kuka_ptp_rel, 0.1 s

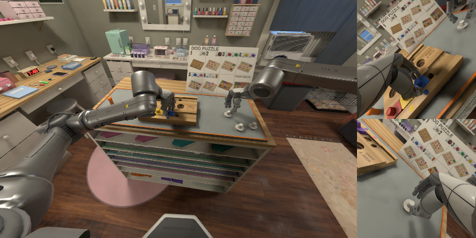R joints 81 75 -77 107 -112 56 -128, 633 -245 925, 4 0 -100, 99 14 4, 30, tips 15 28 134, 26 74 135, 6 74 135, -11 44 71. L joints 56 44 -50 130 42 -90 61, 594 73 930, 6 -2 -100, -93 37 -6, 31, tips 15 -27 134, 26 -74 135, 7 -75 135, -11 -45 66. Torso joints 621. Camera 137 3 1323, 71 3 -70, 5 -100 0

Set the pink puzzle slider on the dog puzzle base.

R: GRIP(31.0)
L: PTP_REL {A1 0.09, A2 0.03, A3 0.09, A4 0.02, A5 0.15, A6 -0.07, A7 -0.01}
L: GRIP(31.5)
